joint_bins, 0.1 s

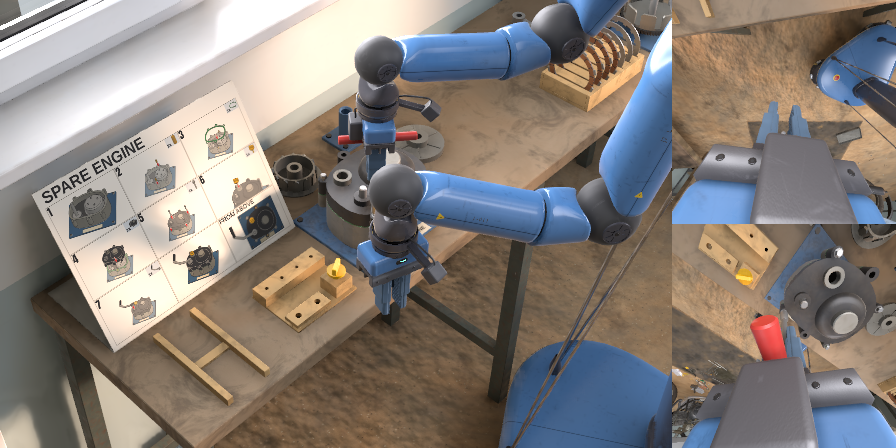R joints -35 32 70 0 -101 15, 526 92 208, 0 0 -100, 34 -94 0, 10. L joints 21 6 104 0 -110 -69, 441 355 187, 0 0 -100, -74 -67 0, 19. Torso joints 830. Base. Camera 245 1430 1402, 18 -70 -70, -97 -25 0

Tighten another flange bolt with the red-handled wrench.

128 128 127 128 129 95 0 128 128 128 128 128 128 50 128 128 128 128
